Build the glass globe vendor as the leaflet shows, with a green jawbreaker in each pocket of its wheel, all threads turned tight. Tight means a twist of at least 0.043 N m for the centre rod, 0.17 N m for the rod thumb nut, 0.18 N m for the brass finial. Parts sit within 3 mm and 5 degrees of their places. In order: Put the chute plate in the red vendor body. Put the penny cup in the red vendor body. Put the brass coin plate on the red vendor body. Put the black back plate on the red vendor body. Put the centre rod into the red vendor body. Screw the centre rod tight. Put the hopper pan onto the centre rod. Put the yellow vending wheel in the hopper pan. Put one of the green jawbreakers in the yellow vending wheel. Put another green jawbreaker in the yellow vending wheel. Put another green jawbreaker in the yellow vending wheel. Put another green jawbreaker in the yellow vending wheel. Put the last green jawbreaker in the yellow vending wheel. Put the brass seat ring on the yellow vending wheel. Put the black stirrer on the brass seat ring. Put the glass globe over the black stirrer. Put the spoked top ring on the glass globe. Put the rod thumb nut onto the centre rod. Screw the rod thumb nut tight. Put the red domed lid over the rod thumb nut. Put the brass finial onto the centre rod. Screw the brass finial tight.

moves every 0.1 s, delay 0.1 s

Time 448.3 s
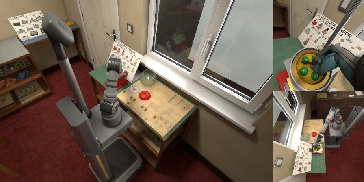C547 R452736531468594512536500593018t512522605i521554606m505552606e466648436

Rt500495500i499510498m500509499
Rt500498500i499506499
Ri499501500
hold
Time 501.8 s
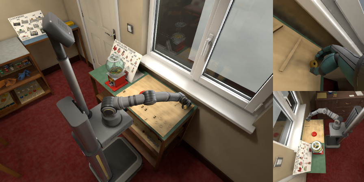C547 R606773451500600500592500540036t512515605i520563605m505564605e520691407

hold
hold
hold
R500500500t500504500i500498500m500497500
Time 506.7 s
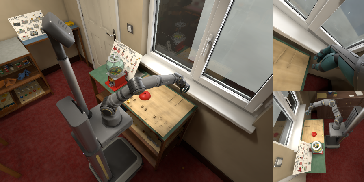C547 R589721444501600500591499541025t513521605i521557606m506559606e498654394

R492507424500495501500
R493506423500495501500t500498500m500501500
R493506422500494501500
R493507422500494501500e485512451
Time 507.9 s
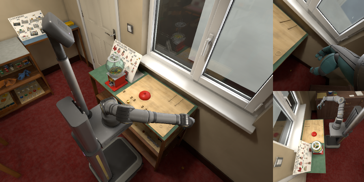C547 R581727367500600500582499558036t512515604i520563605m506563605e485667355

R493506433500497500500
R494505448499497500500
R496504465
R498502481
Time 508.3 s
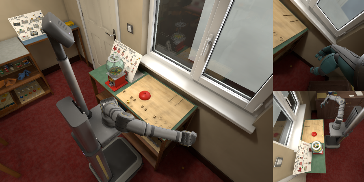C547 R579729349500600500580499561036t512515604i520563605m506563605e485674351

hold
hold
hold
hold
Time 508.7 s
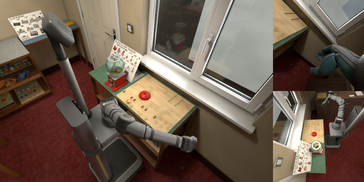C547 R579729346500600500579500561036t512515604i520563605m506563605e485675351

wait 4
R501500502
hold
hold
R500499502
hold
hold
hold
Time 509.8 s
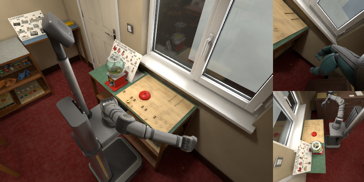C547 R579729347500600500579500561036t512515604i520563605m506563605e485674351

R499502509
R497505519
R493509537e488488501
R489512553
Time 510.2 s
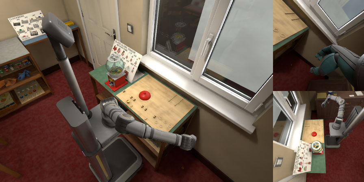C547 R578730352500600500579500561036t512515604i520563605m506563605e484672351

R485515565
R482516573
R479517575
R477518576
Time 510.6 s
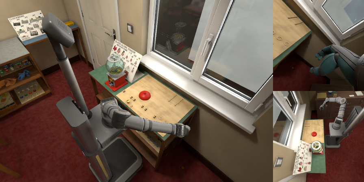C547 R573735373500600499579500561036t512515604i520563605m506563605e480665354

R475518576
R475518576
R474518575
R474518575
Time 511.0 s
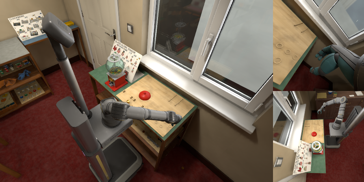C547 R566741397500600499579500561036t512515604i520563605m506563605e480657362

R474518574
R473518574
R471515573
R467511572
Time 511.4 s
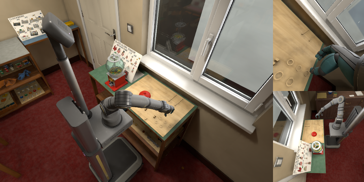C547 R557747421500600500579500561036t512515604i520563605m506563605e484650376

R463504567
R461498561
R466495547
R473494533
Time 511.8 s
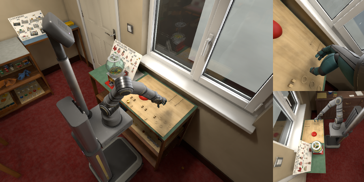C547 R545747442500600499579500561036t512515604i520563605m506563605e482644393

R484496519
hold
R497499504
hold
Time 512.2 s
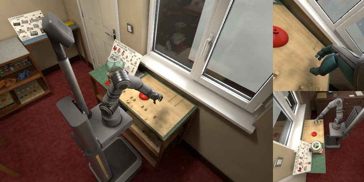C547 R542747445500600500579500561036t512515604i520563605m506563605e479642397

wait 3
R501500500
hold
R501500499
hold
hold
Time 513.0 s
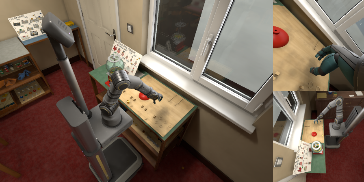C547 R542747445500600500579500561036t512515604i520563605m506563605e479642397

hold
R501500500
B500496500
B500489500
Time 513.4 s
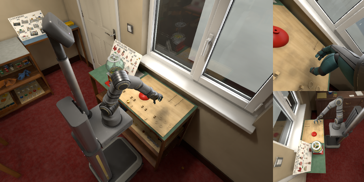C547 R542747445500600500579500561036t512515604i520563605m506563605e479642396

B500482500
B500474500
B500467500
B500460500
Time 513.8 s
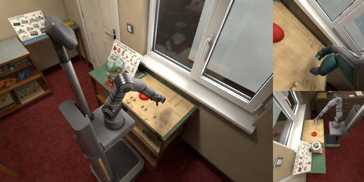C547 R549747437500600500579500561036t512515604i520563605m506563605e487642389

B500454500
B501448500
B501443500
B500438500
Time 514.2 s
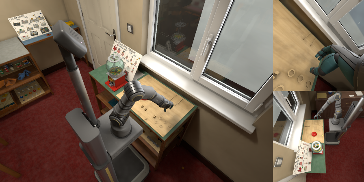C547 R564747421500600500579500561036t512515604i520563605m506563605e502642373

B500435500
B500432500
B500430501
B501428501
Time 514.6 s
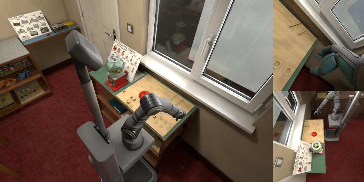C547 R584747400500600500579500561036t512515604i520563605m506563605e522642351

B501428500
B500428500
B500430500
R500500500 B500432500
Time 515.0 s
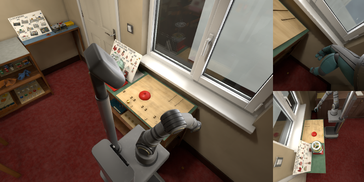C547 R606747377500600500579500561036t512515604i520563605m506563605e543642329

B500435500
B501438500
B501443500
B500448500
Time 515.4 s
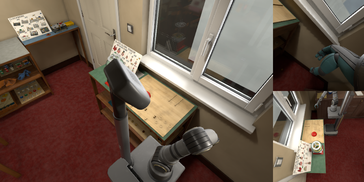C547 R624747357500600500579500561036t512515604i520563605m506563605e561642309

B500454500
B500460500
B500466500
B500473500
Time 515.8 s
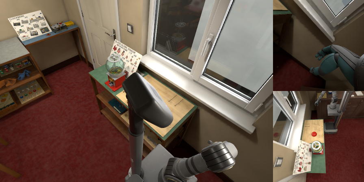C547 R638747343500600500579500561036t512515604i520563605m506563605e574642296

B500481500
B500489500
hold
hold
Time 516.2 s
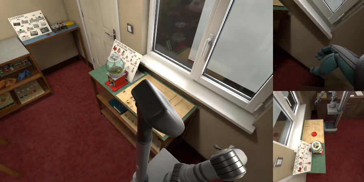C547 R640747340500600500579500561036t512515604i520563605m506563605e578642292

hold
R500501500
R501504500e500504500
R501507500e500508500
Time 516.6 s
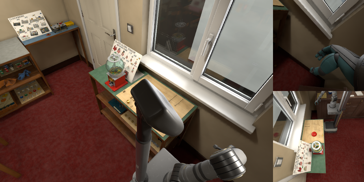C547 R640747340500600500579500561036t512515604i520563605m506563605e577643292

R501512500e500512500
R500516500e500516500
R500520500e500521500
R500524500e500525500
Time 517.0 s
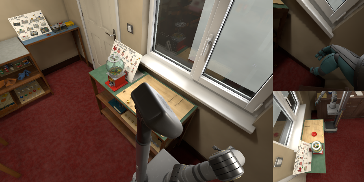C547 R640752340500600500579500561036t512515604i520563605m506563605e578647292

R501528500e501527501
R501532500e504529502
R501533501e505529502
R500531501e503529501
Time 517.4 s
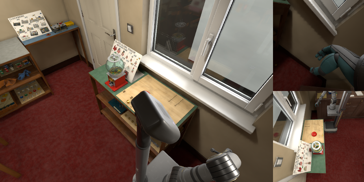C547 R640761340500600500579500561036t512515604i520563605m506563605e578656292

R500530501e501529501
R500528500e500529500
R501528500e500528500
R501526500e499528500
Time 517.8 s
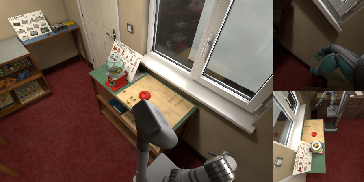C547 R640771340500600500579500561036t512515604i520563605m506563605e579665292

R501527500e499528500
R500528500e500529500
R500528500e500528500
R500527500e500528500
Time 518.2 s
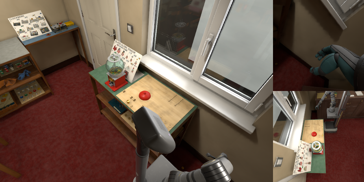C547 R640780340500600500579500561036t512515604i520563605m506563605e579674292

R501528500e501528500
R501528500e500528500
R501528500e500528500
R500527500e499528500
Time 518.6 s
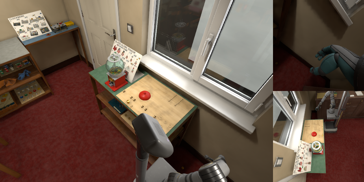C547 R640788340500600500579500561036t512515604i520563605m506563605e579683292

R500529500e500528500
R500529500e500529500
R500529500e500529500
R500527500e499528500
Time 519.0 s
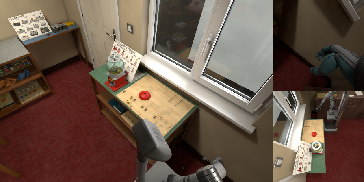C547 R640798340500600500579500561036t512515604i520563605m506563605e579692292

R500527500e499528500
R501528500e500528500
R501528500e500529500
R501529501e501529500
